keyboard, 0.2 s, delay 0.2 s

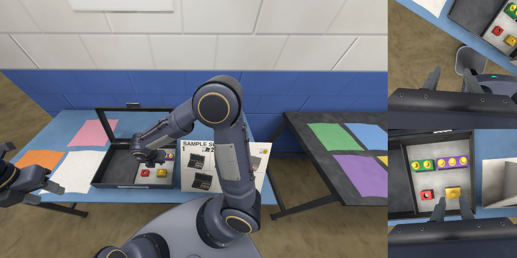R -180 591 295, 0 98 19, 100 0 -1, 28. L -434 420 105, 0 100 0, 91 0 42, 50. Base. Head -24 49. Camera 751, 0 75 66, 100 0 0

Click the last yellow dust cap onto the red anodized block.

R> d4 r37 w15
